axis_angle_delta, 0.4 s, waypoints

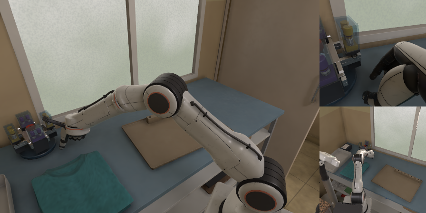R 902 29 33, 44 26 -86, 51 -86 1, 17, tips 21 39 176, 21 94 178, 9 61 100, -14 58 89, -30 56 80. Base. Camera 121 466 709, 42 -74 -52, -87 -50 1

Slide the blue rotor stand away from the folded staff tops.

position: -5.1 -3.2 5.2; rotation: -0.41 0.65 0.64 9.7; gripper: 5.1; thumb: 0.0 -2.4 0.1; index: 0.0 2.3 0.1; middle: -0.1 0.0 0.5; ring: 0.0 -0.1 0.5; little: 0.1 -0.1 0.4
base: 0.0 0.0 0.0
